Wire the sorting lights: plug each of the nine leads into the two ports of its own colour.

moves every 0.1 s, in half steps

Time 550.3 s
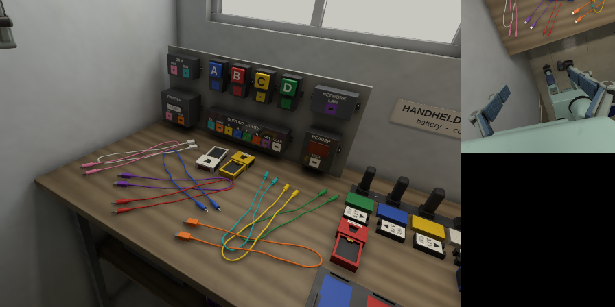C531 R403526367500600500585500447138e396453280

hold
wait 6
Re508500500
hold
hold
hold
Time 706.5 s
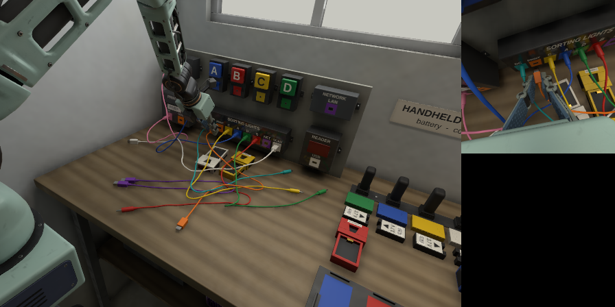C531 R492607466532579553586500448016e461487371

R508500508
R506500509
R506498509
R506500509
R506500509
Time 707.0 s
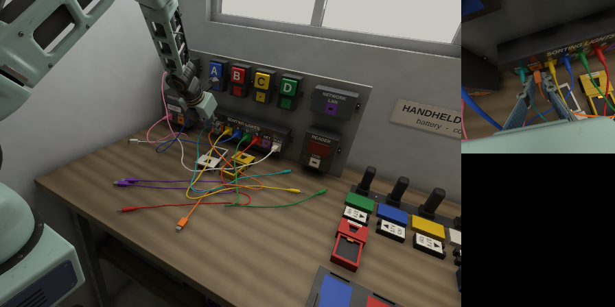C531 R494607469532579553586500448016e460488372

R507500511502500499500
R507500511
R506500509
R507496511
R508496514504500499500
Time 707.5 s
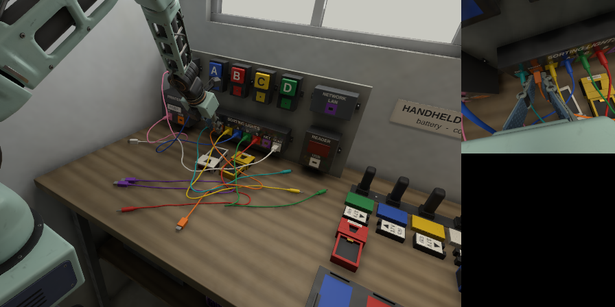C531 R495608470532579553586500448016e461489373

R509496516e507508502
R509494518503500497500e505508503
R512494522
R513492524505500497500
R513490524
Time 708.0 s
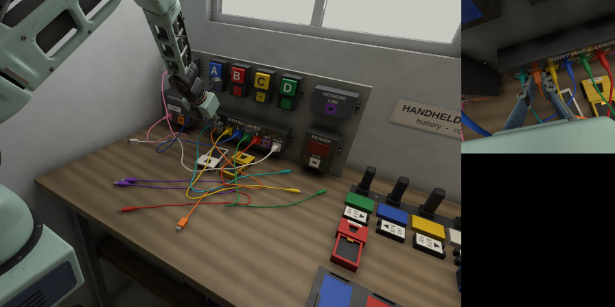C531 R496608471532578554586500448016e461491374

R516490529505500497500
R519488532507502496500
R520488536
R501504504500500500500
hold
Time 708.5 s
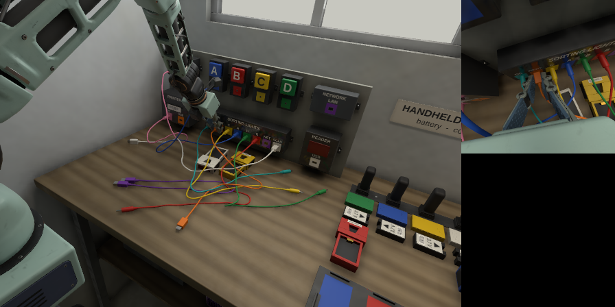C531 R496608471532578553586500449016e461490374

hold
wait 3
R501502502
hold
hold
hold
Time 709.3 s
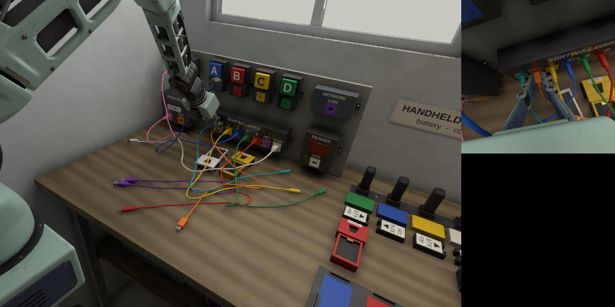C531 R496608471533578554586500449016e461490374

hold
R500500500
hold
hold
hold
R500500500500500500511
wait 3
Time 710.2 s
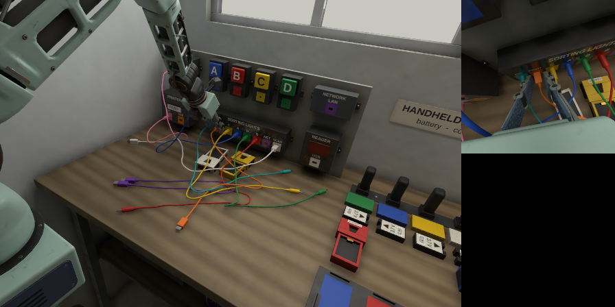C531 R496608471532578554586500449027e461490374

R499500498
R497496495
R490486486
R482470472
R476456457
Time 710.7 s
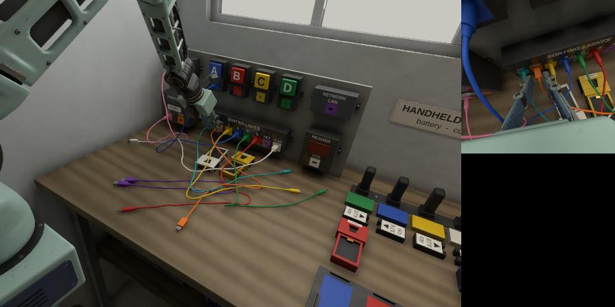C531 R493603467533578554586500449027e460486371

R469442444
R462436436
R457430431
R459434430499496502500
R465446431499488502500
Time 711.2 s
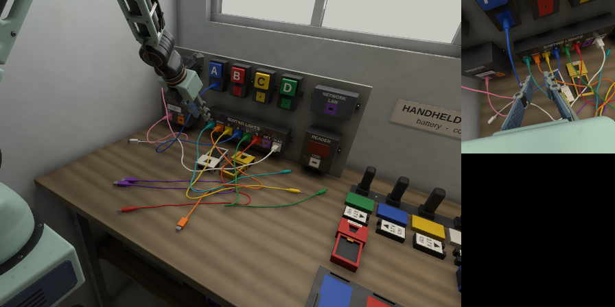C531 R483585449531578555587500451027e450468354

R474460434498480501500
R484482446498470501500
R490500455498462501500
R495508458498460501500
R496510462498456501500
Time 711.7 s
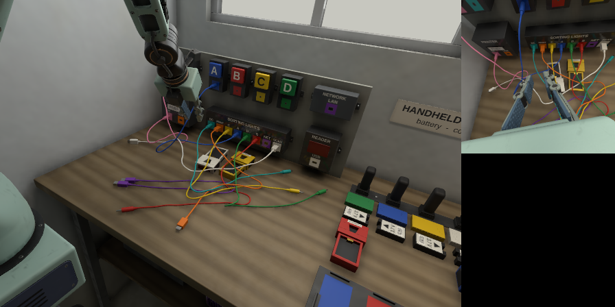C531 R479582436513578561598499480027e456462336

R499514465499452502500
R501516465499450502500
R501520456498440501500e561526463
R501524448500426500500e561532473
R503528441500420500500e562540483
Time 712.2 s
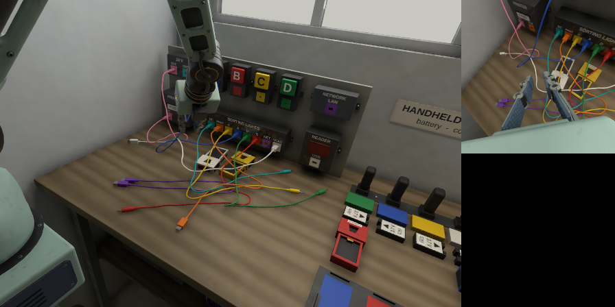C531 R479587423477579557593500538027e473469325

R502528439498418501500
R500528440498420499500
R500528438498420499500
R502528437498420499500
R502528439498420499500
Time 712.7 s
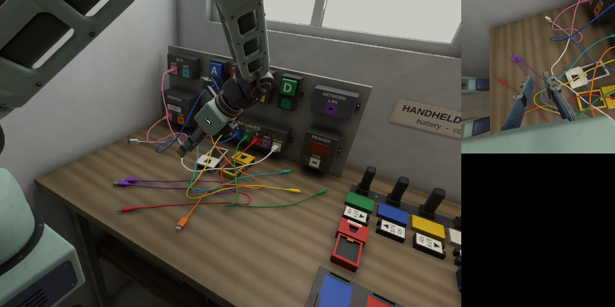C531 R479595406445580525541499591027e488482327

R500528440498420499500
R500528440499420498500
R500528440499420498500
R503526441499420496500
R503526441499418496500
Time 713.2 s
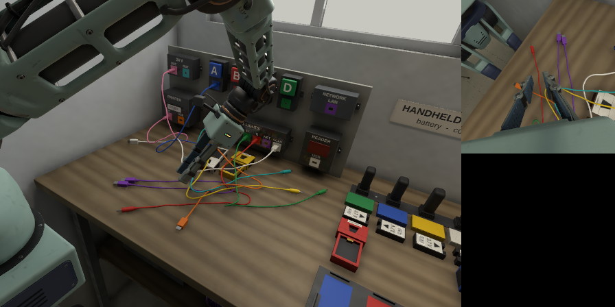C531 R480602389445581480466500594027e494492336

R501526442499420498503
R501528444499422498503
R503528443501422498500
R504526451501432498500
R502524462501446498500
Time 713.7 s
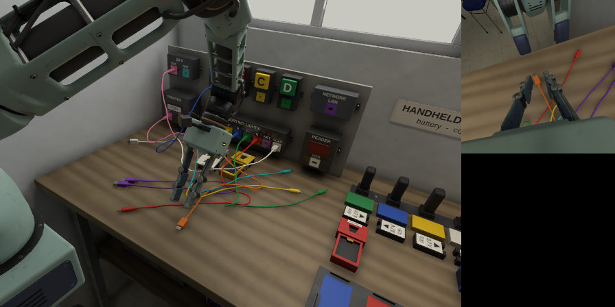C531 R481610374471582451413500550030e492494343

R502522475500462500500
R501514489500478500500
R501508496
hold
R500500500500500500500
R500500500
R500502500
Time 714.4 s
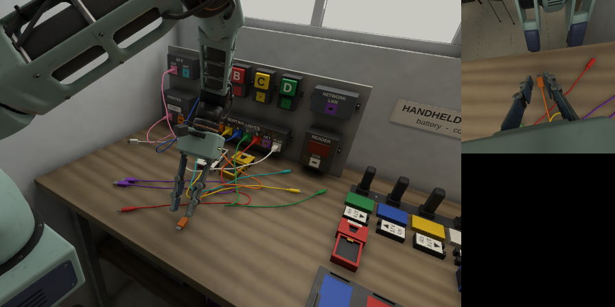C531 R481612372479582447407500536030e491494345

R503514503
R504526507
R504534507
R502534506
R501530504
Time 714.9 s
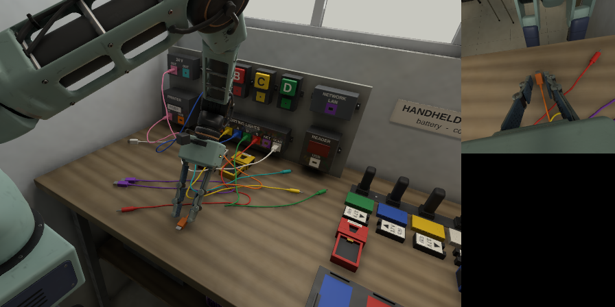C531 R482619373479582447407500537030e493500348

R501522502
R500512500
R500506500500500500497
R500508500500500500490
R500508500500500500490
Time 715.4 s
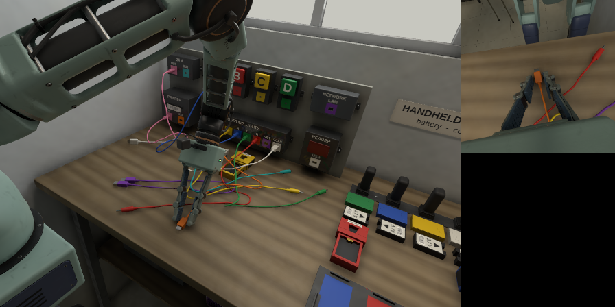C531 R482622373479582446407500537022e494502350

R500506500500500500490
R502506499500500500490
R500506500502500499492
R500506500502500499492
R500506500500500500492
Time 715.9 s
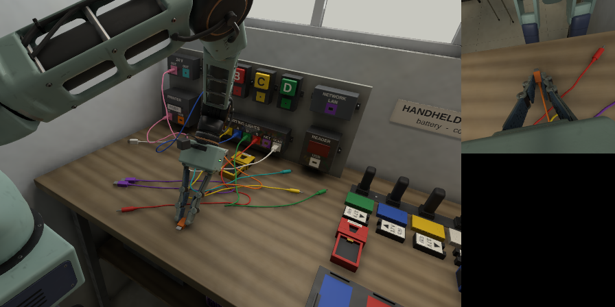C531 R482622373479582447407500537016e494502350

hold
hold
R500496500
R499486502502502499500
R492470510502512499500
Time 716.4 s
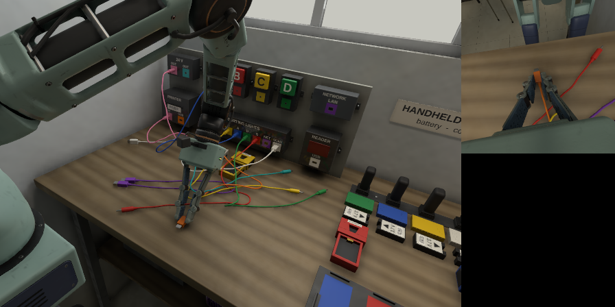C531 R482621373479582447407500537016e493501349

R485456521504524499500
R475446531505540497500
R463442541507554496500
R455444549509566494500
R450446555508574492500
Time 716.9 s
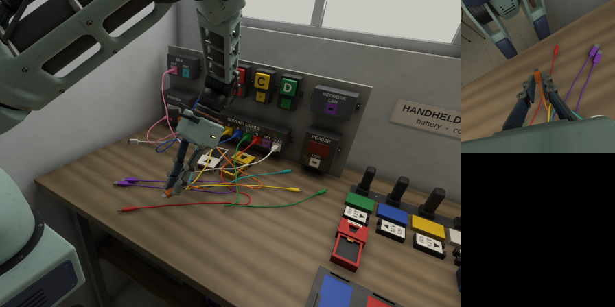C531 R473605384462587468436501577016e489490342

R447446558506578492500
R448450560506580490500
R449460565504580491500
R450470569504578491500
R454482576502578491500
